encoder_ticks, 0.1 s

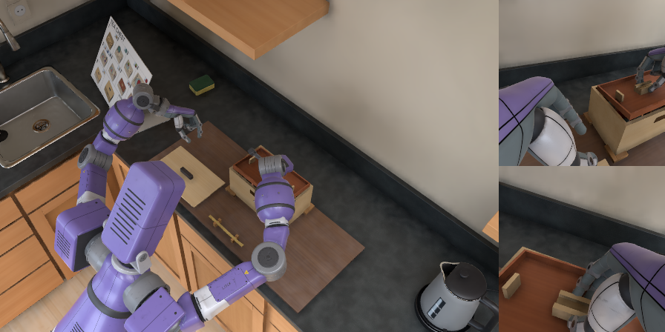R joints 132 20 -85 69 83 -69 60, 662 2 170, -8 34 -94, 100 -1 -9, 21, tips 15 30 124, 23 65 125, 6 66 125, -10 42 56. L joints 98 58 -26 89 95 -89 30, 542 267 234, -10 -58 -81, -99 17 0, 14, tips 15 -26 124, 15 -67 126, 6 -43 74, -10 -40 66. Torso joints 382. Base. Camera -142 -720 1596, 43 44 -79, 72 -69 1
3549,2276,1075,2831,2987,1266,2726,21,15,30,124,23,65,125,6,66,125,-10,42,56,3169,2703,1751,3061,3134,1041,2387,14,15,-26,124,15,-67,126,6,-43,74,-10,-40,66,382,0,0,2048

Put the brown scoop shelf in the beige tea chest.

3546,2261,1078,2809,2988,1269,2718,6,17,48,118,22,55,122,6,57,122,-10,42,56,3169,2703,1751,3061,3134,1041,2387,14,15,-27,124,14,-67,125,6,-43,74,-10,-40,65,382,0,0,2048
